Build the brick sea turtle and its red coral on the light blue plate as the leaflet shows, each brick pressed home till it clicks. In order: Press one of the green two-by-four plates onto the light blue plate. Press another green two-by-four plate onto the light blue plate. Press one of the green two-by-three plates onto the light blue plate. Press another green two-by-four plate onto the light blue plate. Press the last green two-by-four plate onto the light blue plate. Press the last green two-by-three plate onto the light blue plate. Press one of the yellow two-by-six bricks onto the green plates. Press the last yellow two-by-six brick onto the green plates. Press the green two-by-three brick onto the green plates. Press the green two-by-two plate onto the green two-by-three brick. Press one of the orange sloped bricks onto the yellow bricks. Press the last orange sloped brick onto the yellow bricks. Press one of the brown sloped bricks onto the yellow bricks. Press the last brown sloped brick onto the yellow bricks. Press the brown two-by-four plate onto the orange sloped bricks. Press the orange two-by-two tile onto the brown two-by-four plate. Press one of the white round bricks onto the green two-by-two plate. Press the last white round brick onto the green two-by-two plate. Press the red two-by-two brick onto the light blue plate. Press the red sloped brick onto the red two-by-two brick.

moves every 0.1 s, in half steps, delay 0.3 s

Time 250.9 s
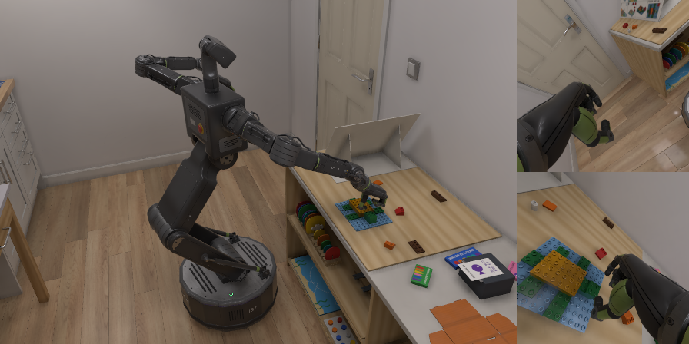C532 R599758592500600499596500528037t518512615i515586618m507543574r490540566l479539560e513674563 L448721802501600501401501488018t517476606i517430608m507456574r490460566l479461559e357661769

Rt500494500i501505499
Rt499497499i500503499
hold
hold
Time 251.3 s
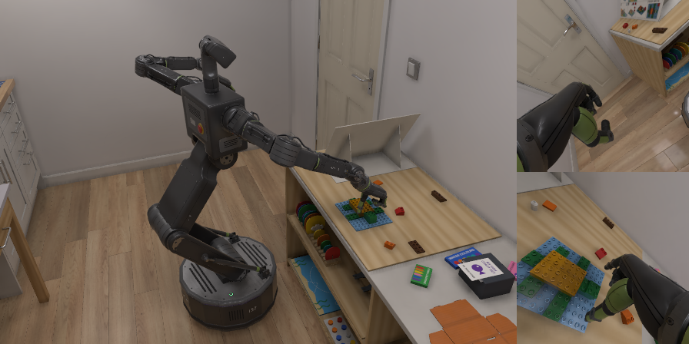C532 R599758592500600499596500528069t516490623i515603625m507543574r490540566l479539560e513674563 L448721802501600501401501488018t517476606i517430608m507456574r490460566l479461559e357661769

R506490477500512500500t500510502i500490502
R512484453500526500500t500517502i500483502
R514486435500540500500t500516501i500484501
R516496429500550500500t500511500i500489500
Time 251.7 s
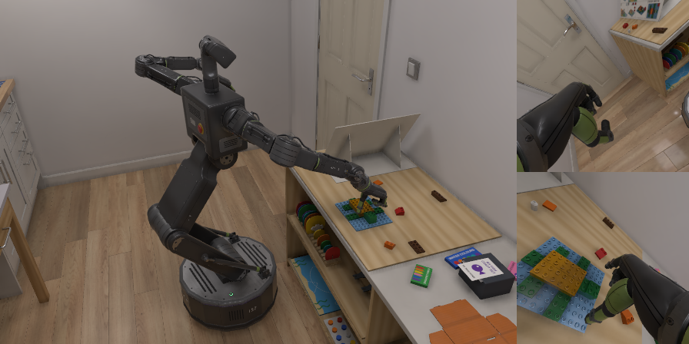C532 R599758590500600499597500525069t515490623i515604624m507543574r490540566l479539560e513674563 L448721802501600501401501488018t517476606i517430608m507456574r490460566l479461559e357661769

R519498426500558500500t500510500i500489500
R519500426500562500500t500503500i500499500
R519500426501562498500t500508500i500494500m500500499r500500499l500500499
R517502426501560498500t500503500i500496500m499500501r500499500l500499500
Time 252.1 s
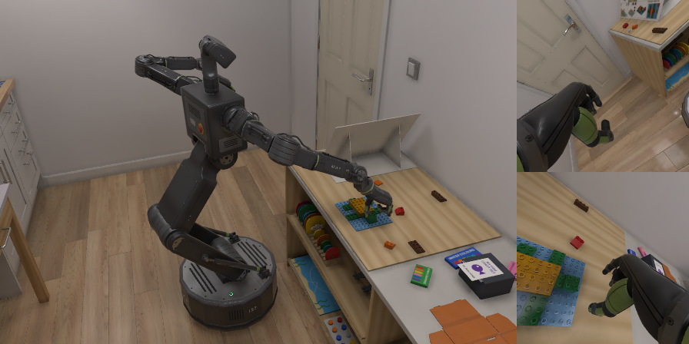C532 R602756575500600499600500490042t515507625i515585626m507543574r490540566l479539560e512673563 L448721802501600501401501488018t517476606i517430608m507456574r490460566l479461559e357661769

R515516431500556500500i500496500r500500501
R515530439500548500500t500503500i500496500m500500501r500500501l500500501
R511538463498532499500r500501500
R505536485498516499500t500503500
